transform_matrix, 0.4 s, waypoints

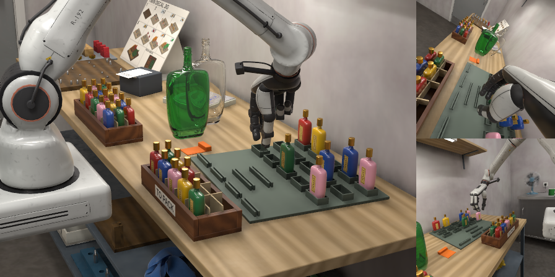R 617 21 159, -1 0 -100, 30 95 0, 25, tips 21 43 177, 34 90 178, 10 90 178, -14 57 94, -31 56 84. Base. Camera -211 -1328 742, 42 84 -35, 89 -45 0
matrix: -0.952 0.305 -0.013 0.617 0.305 0.952 0.004 0.021 0.014 0.000 -1.000 0.159; gripper: 0.025; thumb: 0.021 0.043 0.177; index: 0.034 0.090 0.178; middle: 0.010 0.090 0.178; ring: -0.014 0.057 0.094; little: -0.031 0.056 0.084
base: 0.000 0.000 0.000

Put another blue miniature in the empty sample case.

matrix: -0.936 0.353 -0.003 0.778 0.353 0.936 0.001 0.000 0.004 0.000 -1.000 0.162; middle: 0.009 0.090 0.178; little: -0.030 0.056 0.084
